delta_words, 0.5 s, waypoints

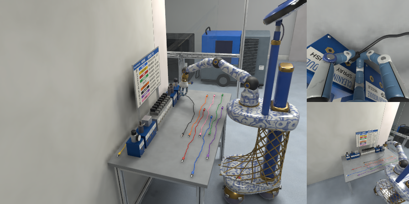R 216 1055 2218, -13 99 5, -13 4 -99, 8, tips 0 -15 146, 8 9 144, -3 8 142. Base. Camera 1928, -3 45 89, 100 7 0

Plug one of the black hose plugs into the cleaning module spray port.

R left 3 up 4 tipaway 5 tipleft 12 open 17t500531479i470478471m523480476 B500500500
